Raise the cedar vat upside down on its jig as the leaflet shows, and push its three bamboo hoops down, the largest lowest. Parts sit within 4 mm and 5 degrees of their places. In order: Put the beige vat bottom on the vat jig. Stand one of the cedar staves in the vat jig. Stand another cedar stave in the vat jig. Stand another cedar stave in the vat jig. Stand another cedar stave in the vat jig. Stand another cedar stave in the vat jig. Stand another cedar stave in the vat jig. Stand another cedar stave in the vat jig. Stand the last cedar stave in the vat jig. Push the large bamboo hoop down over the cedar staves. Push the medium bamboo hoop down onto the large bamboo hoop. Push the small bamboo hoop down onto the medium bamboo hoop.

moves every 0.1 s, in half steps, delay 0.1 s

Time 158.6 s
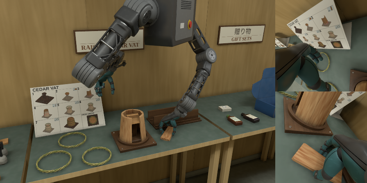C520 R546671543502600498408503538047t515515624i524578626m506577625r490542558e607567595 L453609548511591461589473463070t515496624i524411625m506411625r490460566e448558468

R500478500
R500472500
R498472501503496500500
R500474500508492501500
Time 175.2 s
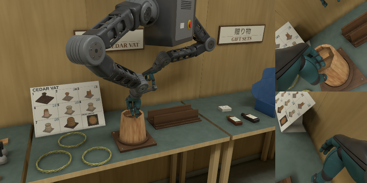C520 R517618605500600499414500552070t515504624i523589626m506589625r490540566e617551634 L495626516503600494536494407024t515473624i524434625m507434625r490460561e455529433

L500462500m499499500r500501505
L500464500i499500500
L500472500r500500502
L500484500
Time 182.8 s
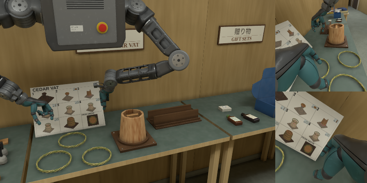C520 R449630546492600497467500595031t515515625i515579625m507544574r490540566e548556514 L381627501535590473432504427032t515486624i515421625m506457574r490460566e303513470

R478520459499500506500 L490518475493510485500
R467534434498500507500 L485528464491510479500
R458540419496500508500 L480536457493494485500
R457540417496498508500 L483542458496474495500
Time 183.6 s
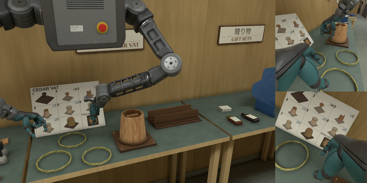C520 R435643521482598494467500594031t515515625i515580625m507544574r490540566e534560501 L377640488547586479452505412032t515486624i515421625m506457574r490460566e311520456

R457544422496500508500 L488550461498444517500e574516413
R457544422496500508500 L488550461498444514500e579522422
R460546425497500510500 L488550464499444516500e578526435
R461546426497498510500 L489552466498444517500e580528443
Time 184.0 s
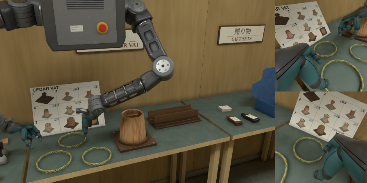C520 R426653503476597492467500595031t515515625i515580625m507544574r490540566e524563497 L373651479541591498494500400032t515486624i515421625m506457574r490460566e326524441

R466544433498498507500 L493550468497446515500e582528449
R469538440496500505500 L492546473498450514500e585532457
R477530457498500504500 L494536482499462511500e570526469
R486522473498500504500 L497526490499474508500
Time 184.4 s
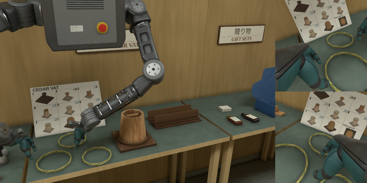C520 R419660491472595490467500594031t515515625i515580625m507544574r490540566e513566496 L371661473532594509528499404032t515486624i515421625m506457574r490460566e341530433

R493512485
R496504495 L502504499
hold
hold
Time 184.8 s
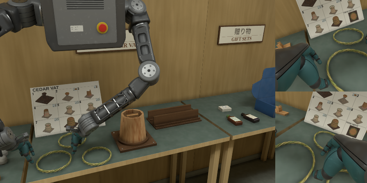C520 R418662489471595490467500594031t515515625i515580625m507544574r490540566e511567496 L371662473529595510533500406032t515486624i515421625m506457574r490460566e345531432

hold
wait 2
R503500500
hold
hold
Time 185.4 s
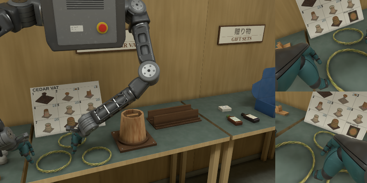C520 R419662489471595490467500594031t515515625i515580625m507544574r490540566e512567496 L371662473529595510533500406032t515486624i515421625m506457574r490460566e345531432

hold
R499508496 L502512499
R497518492 L503526498
R496530488 L503540498
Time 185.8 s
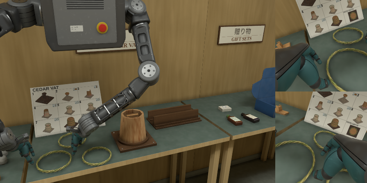C520 R418664488471595490467500594031t515515625i515580625m507544574r490540566e510567497 L372666473529595510533500406032t515486624i515421625m506457574r490460566e345533432

R494536489 L503542498
R495534491 L506534501
R495528496 L511522504
R492520496 L512510503
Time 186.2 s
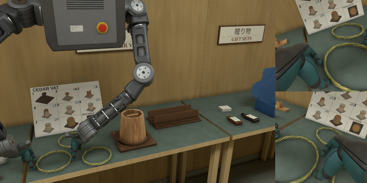C520 R417671486471595490467500594031t515515625i515580625m507544574r490540566e504569498 L373671473529595510533500406032t515485624i515420625m506457574r490460566e348540435

R489510496 L512508503
R492504496
R495506496t501500500
Rt502499500 L508508501503498500500t502501501
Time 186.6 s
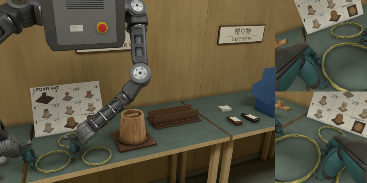C520 R416671486471595489467500594032t513515624i514580625m507544574r490540566e502570498 L373671473529595509533499405032t513485624i515421625m506457574r490460566e348539434

Rt503499500i501499500 Lt503501501
Rt504499500
Rt504499500i501498500 Lt504501501i500501501
Rt505499500
R499500498t505499501 L510504503
R499494498 L510498503t505501501
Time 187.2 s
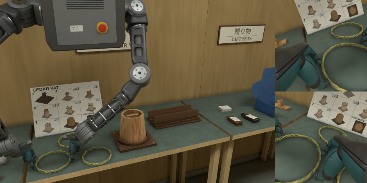C520 R416671486471595489467501594032t514514624i514580625m507544574r490540566e502570498 L373671473529595510533500406032t513485624i515421626m506457574r490460566e349539434

R500480500i502498500 L512484503
R504458502 L515462506
R510440507501498502500 L522442509502498499500t506499500i501500499e496454478
R523428513500496500500t504501500 L534430514502496499500e467454493
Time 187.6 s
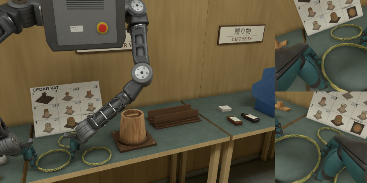C520 R417665487471595490467500594033t515513625i515579625m507544574r490540566e508568496 L375665474529595510533500406034t513487625i515421626m506457574r490460566e348534431

R533424520 L546424520t507498500e435460514
R545420526501496502500 L557420524502496499500e430470524
R557422532501496502500t504501500i501498501 L569422528499494498500t505498500i501502500e450480521
R571426536501496502500 L580426532499494498500t503493500i501507500m500500499r500500499e474490512
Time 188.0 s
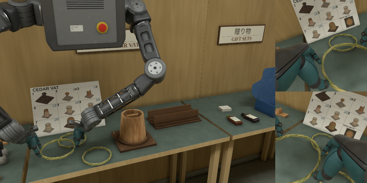C520 R427650492472595489464500593033t515513624i515580625m507544574r490540566e526561496 L385650478528595511536501407034t513487625i515420625m506457574r490460566e336527434

R575432541498496501500i501497500 L585432538500494497500t502488499i501511499m500500497r500500497e487504510
R579440543498496501500t504502500 L589440540502494499500t503487499i501512499e497520510
R581446546501496502500 L591446543t503490499i501508499m500500497r500500497e506532511
R584450547501494502500 L595450545500496500500t503497500i500502500m500500497r500500497e514542512
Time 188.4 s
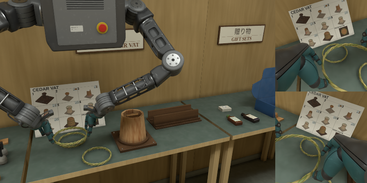C520 R440639500472595488462500592033t515513624i515579625m507544574r490540566e545552502 L399639485528595512539501408024t512481624i515427625m506457571r490460563e335530437

R587456547 L598454546500496497500t503501500i500499500m500500497e524554514
R589460550500496500500t504503500 L599460547500496497500t503502500i500498500m500500497r500499498e534562514
R591464549500496500500i500498500 L599464547500496497500t504502500i501497500m500499499e550560507
R592468550501496502500 L599468547500496500500t504502500m500500501r500500501e572552495
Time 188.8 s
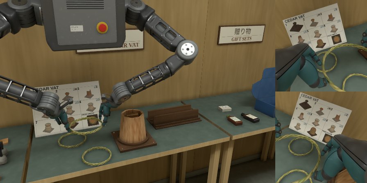C520 R460630511472595487458500591033t515513624i515579625m507544574r490540566e561541516 L420630494528595513542501409026t511482624i515425625m506456567r490459560e341541439

R591472549501496502500t503504500e557442607 L602470547500496500500t504502501m500500502
R592478550500496500500e546442616 L602474547500494497500i500499501m500500503r500500502
R593482552500496500500 L602478550500494497500t504501501r500500502
R595484551498496501500t504503500i500499500 L602484547t504501500i500499500m500500502r500500502
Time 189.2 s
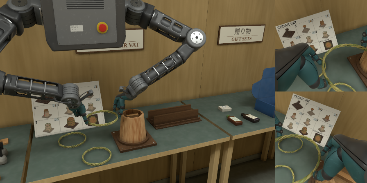C520 R477625520473595487456499590032t515514624i515579626m507544574r490540566e571529537 L437625503527595514544501410029t511484624i515423625m506456570r490459562e360549437

R595488551498496501500 L603488549500496500500m500500502
R593494552500496500500 L602494550502494499500r500500501
R593500549500496500500t504502500 L601500549r500500501
R587508547500496500500 L595508545500496497500m500500501
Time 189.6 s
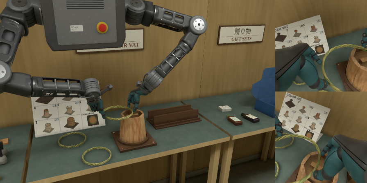C520 R496624530473595486453499588031t515515624i515579626m507544574r490540566e574515554 L457624512527595515547501412031t511485624i515422625m506456572r490459564e381555440

R576514543500496500500i501499500 L585512541
R556516530 L563514530500496500500e563520532
R533514517 L540512519r500500501
R512508506
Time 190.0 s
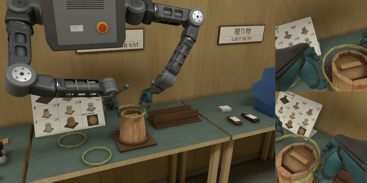C520 R510626538473595486451499587031t515515624i515580626m507544574r490540566e573509561 L472627519526595516549501413031t511485624i515422625m506456573r490459564e394559446

Rt505501500 L508502504
L503500500
hold
R496498498
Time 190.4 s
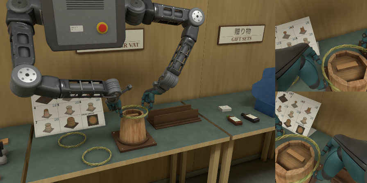C520 R512627539474595486451499587031t515515624i515580626m507544574r490540566e573509561 L473627519526595516549501413031t511485624i515422625m506456573r490459565e395559446

R494500499t504500500i500498499 L500502503
R492506503501500502500 L498506507
R490518507 L497520510502500499500
R490532507t505501500 L497534510
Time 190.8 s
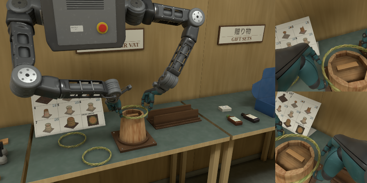C520 R511630540473595487451498587032t515514624i515579625m507544574r490540566e573511560 L473630520526595516548502413031t511485624i515422625m506456573r490459565e395560447

R492546503i501499501 L498548507502498499500
R494554499 L500554503
R495556496t505501501 L501558502
R495558496 L502558503
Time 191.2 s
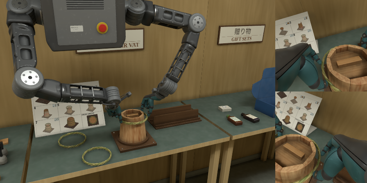C520 R511640540473595487451498587032t515514625i515579626m507544574r490540566e573518554 L472641521526595517549502413031t510485624i515422625m506456573r490459565e395563451

R494558499i500499500 L502558503
R493558498 L503558500
R493554498 L501556502
R495552496 L503552500
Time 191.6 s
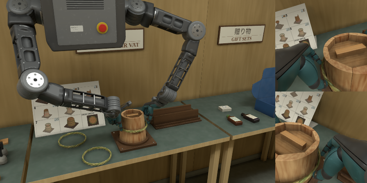C520 R511651540473595487451498587032t515514625i515579626m507544574r490540566e572527547 L472651521526595517549502413031t510485624i515422625m506456573r490459565e397566456

R495542496 L502540503e506514528
R495530496t504502499 L504530502
R495520496i500500499 L502520503
R496516495 L504516502
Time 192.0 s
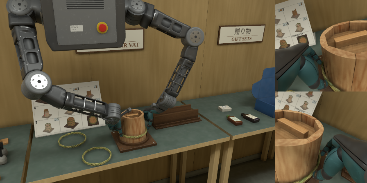C520 R511657541473595487451498587032t515514624i515579625m507544574r490540566e570532544 L472658521526595517549502413031t510485624i515422625m506456573r490459565e398568460

R496514495t505501500 L504514502
R495514496 L503516500
R495512496i501500501 L504512502
R495510496 L502508503
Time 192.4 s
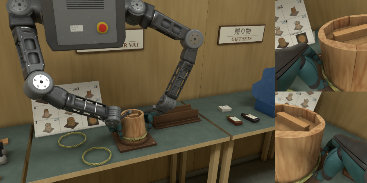C520 R511661540473595487451499587032t515514624i515580625m507544574r490540566e569535543 L472661521526595517549502413031t510485624i515422625m506456573r490459565e399569462

L502504503
R493502498i500499500
hold
hold
R500500500 L496500498
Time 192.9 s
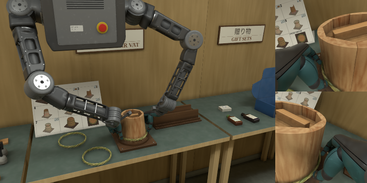C520 R511661540473595487451499587032t515514624i515580625m507544574r490540566e568535542 L472661521526595517549502413031t510485624i515422625m506456573r490459565e399569462

R508500504 L491500495
R515500509 L483502491500500500500
R519500511 L477500487t503501500i500499500m500500501r500501501
R523492513t499500500 L476494486t501501500
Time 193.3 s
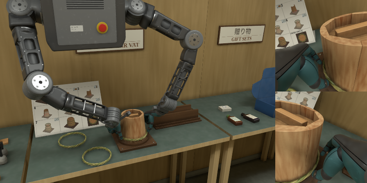C520 R513661542473595487451499587031t519515624i515579625m507544574r490540566e569534543 L469661520527595517549502413031t515485624i515422625m506456573r490459565e397569461

R523484510t497500500 L476486486
R527484499t496499500 L480488493
R531492484 L479494499
R534496472 L483500501
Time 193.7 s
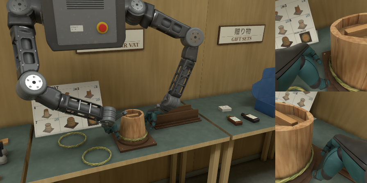C520 R518659542473595486451499587031t516515624i515579625m507544574r490540566e570531545 L465660518527595517549502413032t515486624i515421625m506456574r490460566e392568457

R533496464e499502506 L487500500
R531498461e494508522 L490500500500502500500
R532498460500502500500e490516536 L490500500
R535498438e489520516 L477500500
